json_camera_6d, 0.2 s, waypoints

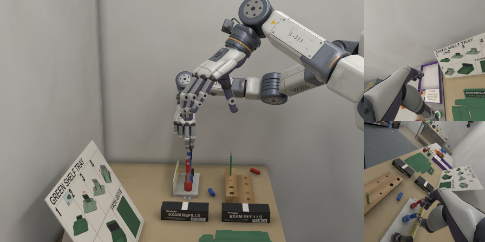R 27 78 1763, 0 96 28, -1 28 -96, 25, tips 15 27 124, 24 67 126, 6 67 125, -10 40 66, -21 39 59. L 60 -23 1066, 0 96 27, 92 -11 38, 96, tips 15 12 123, 21 -106 124, 4 -106 125, -13 -107 122, -28 -104 102. Base. Camera 718, 0 -96 -27
{"right": {"position": [0.027, 0.078, 1.763], "rotation": [1.000, 0.003, -0.014, -0.014, 0.275, -0.961], "gripper": 0.025, "thumb": [0.015, 0.027, 0.124], "index": [0.024, 0.067, 0.126], "middle": [0.006, 0.067, 0.125], "ring": [-0.010, 0.040, 0.066], "little": [-0.021, 0.039, 0.059]}, "left": {"position": [0.060, -0.023, 1.066], "rotation": [-0.398, -0.247, 0.884, 0.918, -0.110, 0.382], "gripper": 0.096, "thumb": [0.015, 0.012, 0.123], "index": [0.021, -0.106, 0.124], "middle": [0.004, -0.106, 0.125], "ring": [-0.013, -0.107, 0.122], "little": [-0.028, -0.104, 0.102]}, "base": [0.000, 0.000, 0.000]}

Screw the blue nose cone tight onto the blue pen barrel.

{"right": {"position": [0.026, 0.079, 1.764], "rotation": [0.967, -0.070, 0.244, 0.254, 0.266, -0.930], "gripper": 0.025, "thumb": [0.016, 0.027, 0.124], "index": [0.024, 0.068, 0.125], "middle": [0.006, 0.068, 0.125], "ring": [-0.010, 0.040, 0.067], "little": [-0.021, 0.039, 0.059]}, "left": {"position": [0.060, -0.023, 1.066], "rotation": [-0.397, -0.248, 0.884, 0.918, -0.110, 0.381], "gripper": 0.096, "thumb": [0.015, 0.012, 0.123], "index": [0.021, -0.106, 0.124], "middle": [0.004, -0.106, 0.125], "ring": [-0.013, -0.107, 0.122], "little": [-0.028, -0.104, 0.102]}, "base": [0.000, 0.000, 0.000]}
